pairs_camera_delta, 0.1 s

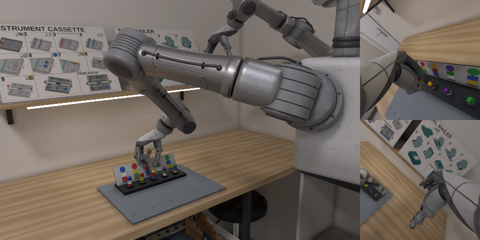R 151 -229 1162, 3 97 23, -73 -14 67, 104, tips 9 -10 133, 25 112 135, 7 113 135, -11 113 131. L -114 163 1102, 2 97 23, 99 1 -13, 19, tips 16 -33 134, 26 -69 136, 7 -68 135, -11 -43 71. Base. Camera 497, -2 -97 -23

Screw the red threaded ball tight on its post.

R: position x=+0 y=+0 z=+0 rotation rx=-0.1 ry=+0.0 rz=+0.1 thumb thumb_x=+0 thumb_y=+0 thumb_z=+0 | L: position x=-7 y=+0 z=-5 rotation rx=-0.9 ry=-19.0 rz=-4.2 thumb thumb_x=+0 thumb_y=+0 thumb_z=+0 middle middle_x=+0 middle_y=+1 middle_z=+0 ring ring_x=+0 ring_y=+0 ring_z=+0 | base forward=+0 left=+0 turn_left=+0.0
